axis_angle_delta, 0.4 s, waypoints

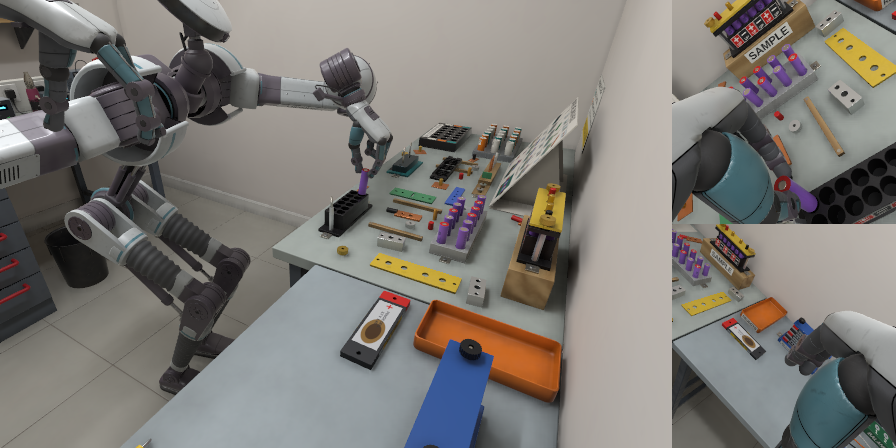R 341 -542 1161, 1 0 -100, 100 1 1, 119, tips 21 -14 152, 30 130 154, 6 130 155. L 628 -14 928, -9 7 -99, -95 30 11, 5, tips 21 -40 153, 24 -75 155, 9 -55 79. Base. Camera 733 -971 1296, -16 86 -49, 98 20 2

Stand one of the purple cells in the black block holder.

right position: 0.0 0.0 0.0; thumb: 0.0 0.0 0.0; index: 0.0 0.0 0.0
left position: -0.1 0.0 -0.7; rotation: 0.78 -0.63 0.00 0.5; gripper: 0.0; thumb: 0.3 -1.3 -0.4; index: 0.2 1.2 -0.3; middle: 0.0 -0.1 -0.1
base: 0.0 0.0 0.0
